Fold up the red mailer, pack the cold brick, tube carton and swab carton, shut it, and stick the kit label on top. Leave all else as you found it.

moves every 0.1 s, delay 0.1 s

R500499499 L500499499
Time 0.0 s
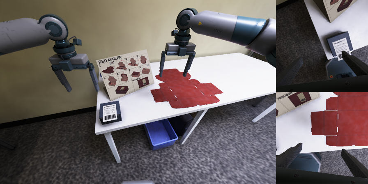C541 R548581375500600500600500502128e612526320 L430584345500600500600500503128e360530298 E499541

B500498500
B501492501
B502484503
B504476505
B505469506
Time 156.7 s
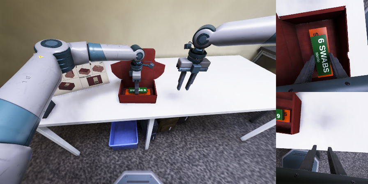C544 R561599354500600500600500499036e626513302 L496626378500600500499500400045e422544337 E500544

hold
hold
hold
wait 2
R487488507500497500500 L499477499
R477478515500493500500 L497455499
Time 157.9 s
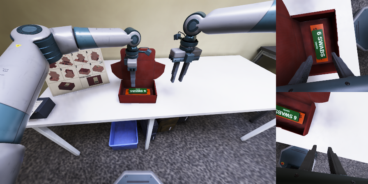C544 R550589361499600499598501521036e617510308 L488604376500600500500500400063e416532334 E500544

R477479514500477501500 L449457484498500500500e457480481
R478480513500477501500 L447458486e458483480
R478480514500477501500 L447459488498500500495e461484479
R479481515500477501500 L447460495e466486480
R480481516500477500503 L447461504498500500497e472488482
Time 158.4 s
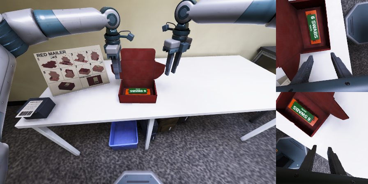C544 R542582367498600498586502550036e609509314 L469587371500600499500499400057e398523325 E500544

R481482518499477500500 L449464517
R483484521499477501500 L453468529498500501496
R486488524499477501500 L461474542499500501500
R490490527500477501500 L469480551499500501496
R493494528500477501500e473508515 L479486556e540501519
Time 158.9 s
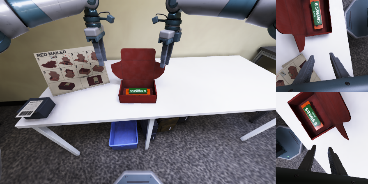C544 R534574377498600496562504579039e598510320 L447572381501600496500496400046e391519320 E500544

R497497528500478501500 L486491558500500501497e553502523
R500499523500482500500 L494495550
R502501517500486500500 L499498539
R502501513501489500500 L502500530501500501500
R502501511501491500500 L503500526
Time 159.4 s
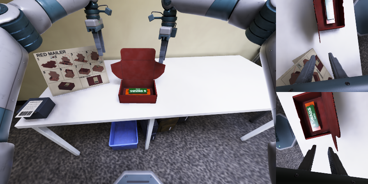C545 R533574387499600494537506593039e589513325 L442569402501600494500494400043e409520328 E500544

R502501511501491500500 L504501525501500501497
R504503515500488501500 L515507516
R505505522500483501500 L529514505500500501500
R506505524500481501500 L538517491
R505505523500481500500 L538517478e485503500
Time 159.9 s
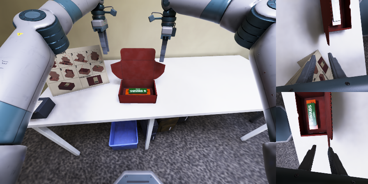C545 R534575394499600494519506598039e584517328 L448571410500600494500494400040e427524333 E500544

R504504521500483500500 L533515471500500500500
R502502514500488500500 L522510475
R501501507 L512505484
hold
hold
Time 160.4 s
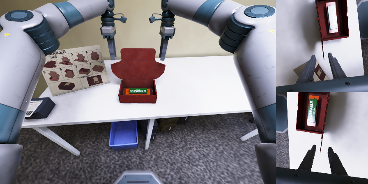C545 R536577401499600493501507600039e577521331 L459577402500600494500494400040e419524332 E500544

L501500498
hold
hold
hold
L501499498
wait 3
R500508493504500499500 L501508493503500500500
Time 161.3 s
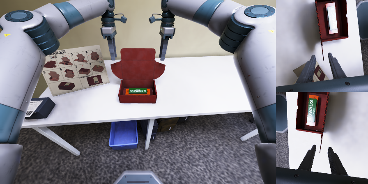C545 R536577401500600493501507600039e577521331 L459577402500600494500494400040e419524332 E500544

R500517488507500499500e528500493 L501518488507501500500
R500529487507500500500e531505494 L500530488
R500535491 L500536492504500500500
R500531496 L500531497
R500522499 L500521500
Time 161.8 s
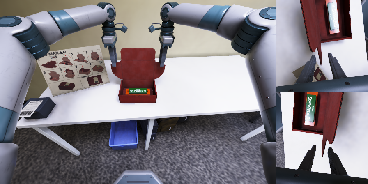C544 R536587399501600501501499600039e586522330 L460587399500600500499500400040e409527331 E500544

L500509499
R500502498 L500502498
hold
R500499499500500500461 L500499498500500500460
hold
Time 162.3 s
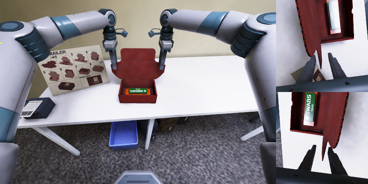C544 R536591398500600500501500600039e588525330 L460591399500600500500500400035e408530331 E500544

R500499499 L500499499
hold
R500499498500501500500 L500499498500499500500
R500499495501508500500 L500499495500493500500
R500499492501515500500 L501499493501485500500e498496498
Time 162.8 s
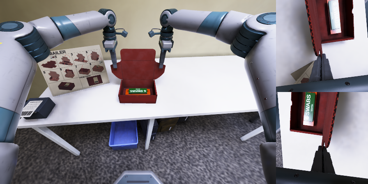C545 R536591398500600501502499600002e588525330 L460591399500600500501500400002e408530331 E500544

R499499490501521500500 L501499490501479500500
R498499489501523500500 L502499489501476499500
R497499489502524500500e503494497 L502499488502476499500
R497500489502524501500e504492496 L503499488502476499500
R496500488503524501500 L503500488502476499500
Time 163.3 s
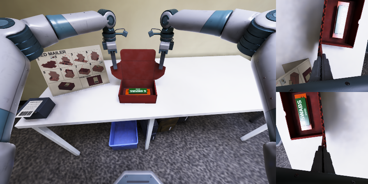C545 R535591395500600503532497595002e591523328 L460591395500600503531503405002e404528329 E500544

R496500488503525501500 L504500488503476499500
R496500488503525501500 L504500489503476498500
R495500489503524501500 L505500488503476498500
R495501489504524502500 L505500489503476498500e495495496
R494501489504524502500 L506501489504476498500e496494496
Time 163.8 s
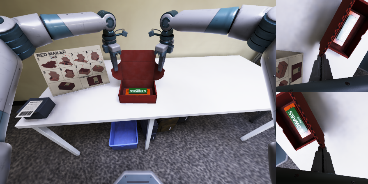C545 R533591390500600508563494577002e594519326 L462592391500600508562506422002e400526327 E500544

R494501489504524502500 L506501489504476497500e496494496
R493501489504524503500 L507501489504476497500
R493502490505524503500e501492496 L507501489505476497500
R493502490505524503500e500491496 L507502490505476496500
R492502490505524504500e499491497 L508502490505476496500
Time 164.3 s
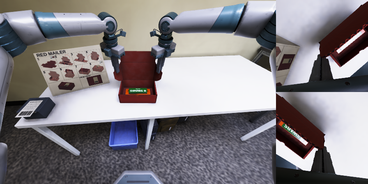C545 R531592386500599515586492550002e597516323 L464592386500599515586508449002e397522325 E500544

R492502491505524504500 L508502491505476495500
R492502491505523505500 L508502491505476495500
R492503492506523505500 L508503491506477495500
R492503492506523505500 L508503492506477494500
R492503492507523506500 L508503492507478494500
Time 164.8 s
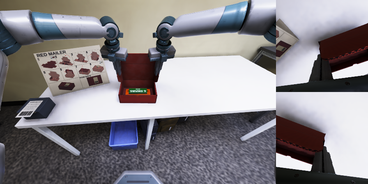C544 R527594383500597523598496517002e597512321 L468594383500597523598504482002e396521323 E500544

R493505491509519505500 L507504491509482495500
R496507489512513504500e501492495 L505507489512487496500
R498511487516507502500e502491494 L502510487516492497500
R499513484519503501500 L500513485519496498500
R500516483521501500500 L500515483521499499500e492503497
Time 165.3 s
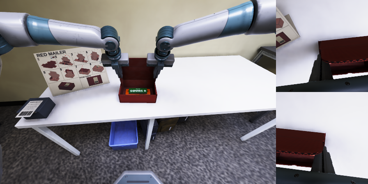C544 R525597379500591541600502496002e598508319 L470597380500591540600498503002e393520322 E500544

R501518484522501500500 L500517484522500500500
R501519486522501500500 L500519485522500500500
R501520487522501500500 L500519487522499500500
R500520489522501500500e487527519 L500519489522499499500
R500519491521501500500 L500518490521499499500
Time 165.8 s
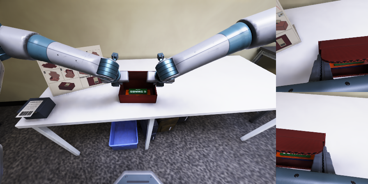C544 R525605374501573569600503496002e598511321 L470605374500573568600497503002e391524322 E500544

R500518492519500500500e487542522 L499518492520500499500e512533514
R500516494517500500500e493550521 L500516493517500499500
R500511496512501501500e497540515 L500510495512500499500
R500505498506501501500e500524507
Re501509502
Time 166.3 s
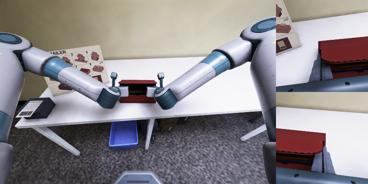C544 R525612371500553585600504497002e593527329 L470612371501554584600496502002e395536328 E500544

hold
L501499499
hold
R501500499500500500516 L501499499500500500516
hold
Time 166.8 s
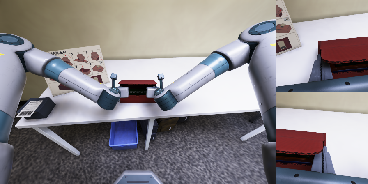C544 R525612371500553585600504497002e593529330 L470612371501553585600496502003e396537328 E500544

hold
L500499499
R500496495497500500500 L500496495497500500500
R500491487492500500500 L499492487492500500500
R500486479486500500500 L499486479486500500500
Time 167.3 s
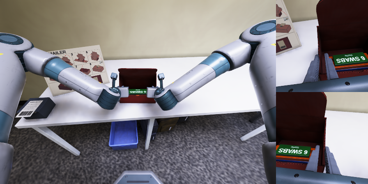C544 R525612370500555584600504497018e594529329 L470611370501555584600496502018e396537328 E500544

R500482473482500500500e511465483 L500483473482500500500
R510481476480500501500 L501482473482504502500
R527481486479498503500 L503483478486510506500
R542483498478497505500 L505485484490516508500e489472484
R550484508478496507500 L507486487492519510500
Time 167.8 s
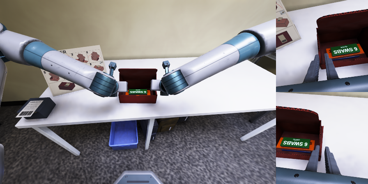C544 R531605362499575567600504497018e603516321 L470605361503572569600500496018e392525323 E500544

R545486519478496507500 L507485488493520510500
R535490532479496508500 L505486488493521510500
R522495543479496508500 L504486489493521510500
R511501550479496507500 L504486490493521510500
R504504552479496506500 L506486490493520510500
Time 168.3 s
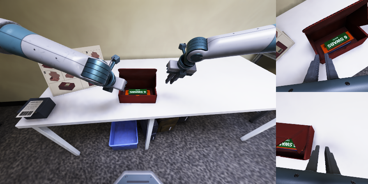C544 R546601375488591539599514499018e625515306 L472599357511580559593513466018e387515317 E500544

R500505552480496506500 L506486491493520510500
R495505550481496507500e460527540 L507486492493519510500e502481490
R488506545482496506500e451528542 L507486493494519509500e504483492
R479507541484496506504e443530543 L507486494494518509500
R466509535489497504500e438527540 L507486496494519509500
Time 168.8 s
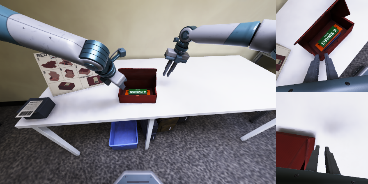C544 R545604396477597509597523500018e612525319 L475593353514587547577521440018e387506311 E500544

R455512531494498503531e437524534 L508487497493519510500
R447514524 L509486498493520510500
R443515518500500500530 L510486499493521510500
R442519511 L510487500493521510500
R443525505501501499530e450517515 L510487501493521510500
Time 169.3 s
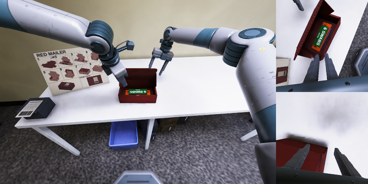C544 R525609407474597499597526500080e587534333 L479588353513593534553523418018e391501310 E500544

R447532496 L510488502493521510500
R454535489 L510488502494521510500
R470527489 L510488502494521510500
R485514492 L510487502494520510503
L510487503493520510500
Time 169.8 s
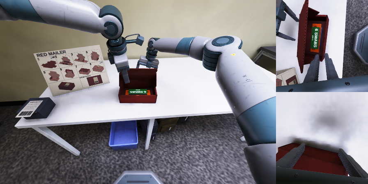C545 R506622405475597500597525499110e573541337 L483583354507597521522520404018e398501314 E500544

L509488502494519510500
L506491501495514507500e520500508
L504495500
hold
L500499499
